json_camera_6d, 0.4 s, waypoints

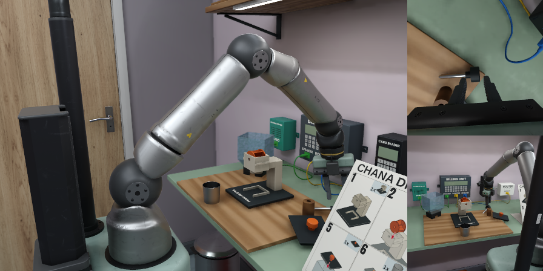R 399 178 1014, 18 97 17, 90 -9 -43, 34. Camera 505, -3 -97 -24
{"arm": {"position": [0.399, 0.178, 1.014], "rotation": [0.398, -0.228, 0.889, 0.900, -0.092, -0.427], "gripper": 0.034}}

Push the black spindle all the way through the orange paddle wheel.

{"arm": {"position": [0.403, 0.200, 1.019], "rotation": [0.398, -0.229, 0.888, 0.899, -0.092, -0.427], "gripper": 0.034}}
